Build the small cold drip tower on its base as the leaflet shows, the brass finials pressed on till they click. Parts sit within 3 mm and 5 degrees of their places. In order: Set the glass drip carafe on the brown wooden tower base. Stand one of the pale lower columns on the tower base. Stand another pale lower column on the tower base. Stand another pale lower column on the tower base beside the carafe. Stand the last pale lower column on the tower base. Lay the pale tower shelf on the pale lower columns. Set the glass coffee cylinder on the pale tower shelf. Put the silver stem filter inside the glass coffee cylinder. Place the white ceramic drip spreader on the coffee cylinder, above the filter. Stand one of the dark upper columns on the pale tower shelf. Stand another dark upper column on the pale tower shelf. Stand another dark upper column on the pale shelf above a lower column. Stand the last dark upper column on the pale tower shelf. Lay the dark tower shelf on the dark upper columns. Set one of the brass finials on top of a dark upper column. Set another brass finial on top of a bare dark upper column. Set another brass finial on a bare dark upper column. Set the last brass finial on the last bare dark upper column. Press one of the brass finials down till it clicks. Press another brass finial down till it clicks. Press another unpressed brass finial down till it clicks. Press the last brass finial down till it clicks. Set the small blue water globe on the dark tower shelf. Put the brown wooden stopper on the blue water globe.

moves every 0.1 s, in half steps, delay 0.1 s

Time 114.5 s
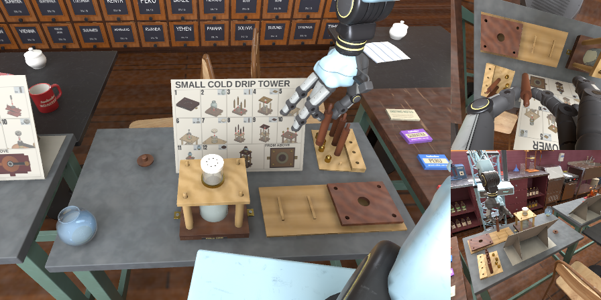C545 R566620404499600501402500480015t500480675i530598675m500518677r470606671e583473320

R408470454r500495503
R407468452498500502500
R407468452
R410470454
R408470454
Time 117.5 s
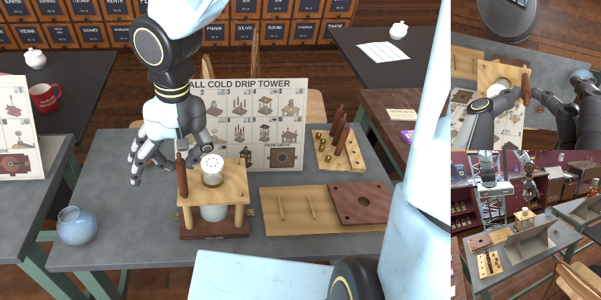C545 R476619359496600500402496480015t500480675i530594676m500518677r470601674e543464315

R502510500
R500510500
R500510500
R500508500
hold
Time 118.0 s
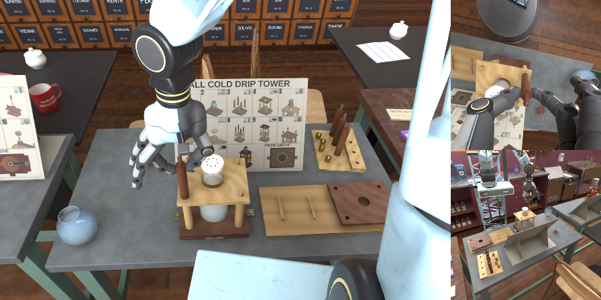C545 R476622359496600500402496481015t500480675i530594676m500518677r470601674e543465318

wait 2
Rt500512495m500481492
Rt500501500m500498500
Rt500499500m500501500
hold
Rt500499499m500500499
Rt500499500
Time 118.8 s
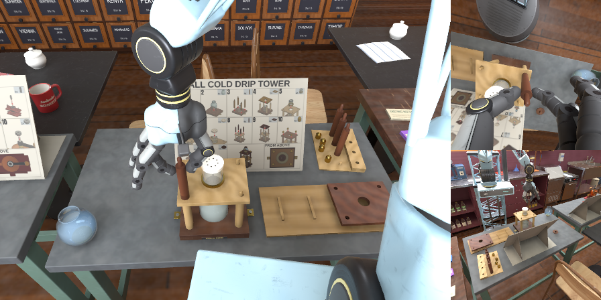C545 R476622359496600500402496481019t500478675i530594676m500521678r470601674e543465318

Rt500495500i500502499m500504500r500502499
Rt500493500i500516492m500507500r500512492
Rt500493501i500520489m500506501r500517488
Rt500497501r500517488
R500490500i500516489r500512490
